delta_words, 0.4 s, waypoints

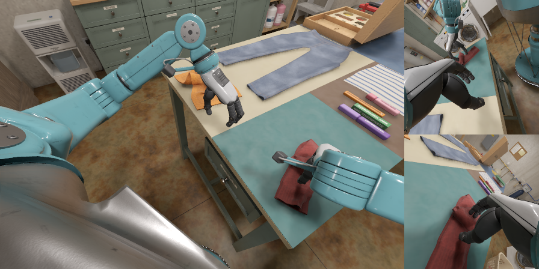R 280 427 198, 6 100 6, 71 -9 70, 53, tips 15 13 124, 21 81 125, 4 80 125. L 50 373 341, 0 100 0, -82 0 58, 54, tips 15 -12 124, 21 -81 125, 4 -81 125. Base. Camera 1285, 0 80 60, 100 0 0

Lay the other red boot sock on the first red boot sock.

R up 30 tipnear 1 tipleft 1 close 1t500501500i501500500m500500500 L right 0 open 1t500499500i500500500m500500500 B500500500
